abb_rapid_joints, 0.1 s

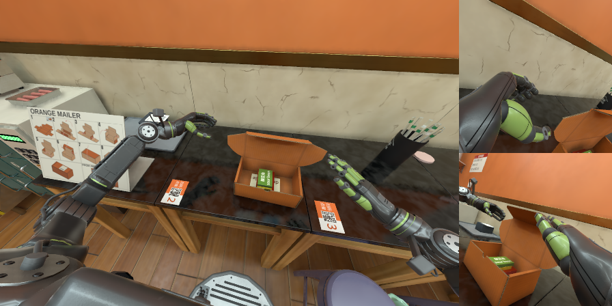R joints -15 60 3 119 140 -29 -67, 410 -211 146, 36 71 -60, 55 36 75, 29, tips 56 104 74, 27 143 97, 4 153 102, -18 145 98, -40 124 84. L joints 31 49 -21 96 99 -37 23, 569 206 201, 16 -90 -40, -97 -7 -23, 62, tips 15 -8 125, 21 -85 125, 4 -85 125, -12 -86 122, -27 -84 110. Torso joints 339. Base. Camera 100 19 551, 70 17 -70, 23 -97 0
T_ROB_R: MoveAbsJ [-15.5,60.1,3.4,118.7,140.5,-29.0,-66.6], vmax, fine, tool0;
T_ROB_R: g_MoveTo 29.4;
T_ROB_R: Set_thumb [55.6,104.0,74.1];
T_ROB_R: Set_index [27.1,143.5,97.1];
T_ROB_R: Set_middle [4.1,153.4,101.8];
T_ROB_R: Set_ring [-17.9,145.1,97.7];
T_ROB_R: Set_little [-40.2,123.9,84.2];
T_ROB_L: MoveAbsJ [31.1,49.2,-20.9,95.6,98.8,-37.4,22.9], vmax, fine, tool0;
T_ROB_L: g_MoveTo 62.0;
T_ROB_L: Set_thumb [15.1,-8.5,124.6];
T_ROB_L: Set_index [21.1,-85.4,125.5];
T_ROB_L: Set_middle [3.9,-85.5,125.2];
T_ROB_L: Set_ring [-12.3,-86.0,121.7];
T_ROB_L: Set_little [-26.5,-84.4,110.5];
Set_torso [338.5];
Set_base [0.0,0.0,0.0];

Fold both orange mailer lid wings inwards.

T_ROB_R: MoveAbsJ [-12.3,62.5,4.8,112.5,140.4,-30.5,-45.5], vmax, fine, tool0;
T_ROB_R: Set_thumb [55.5,103.3,74.5];
T_ROB_R: Set_middle [4.1,153.3,101.9];
T_ROB_R: Set_ring [-17.5,144.4,97.3];
T_ROB_R: Set_little [-40.1,124.7,83.6];
T_ROB_L: Set_thumb [15.2,-8.6,124.6];
T_ROB_L: Set_index [21.1,-85.4,125.0];
T_ROB_L: Set_middle [4.0,-85.3,125.2];
T_ROB_L: Set_ring [-12.4,-85.8,121.7];
T_ROB_L: Set_little [-27.0,-88.4,109.0];
